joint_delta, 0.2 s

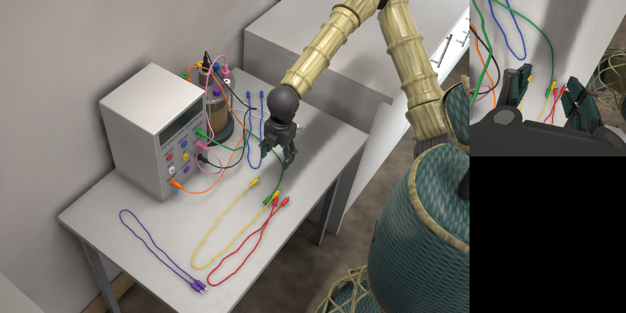R joints 135 49 55 133 -68 -75 -1, 520 -174 130, -1 -3 -100, -95 30 0, 66. Torso joints 459. Base. Camera 357 805 1283, 19 -62 -76, -95 -31 2

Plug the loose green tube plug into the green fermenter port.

R468510483532442517437500 B500500500
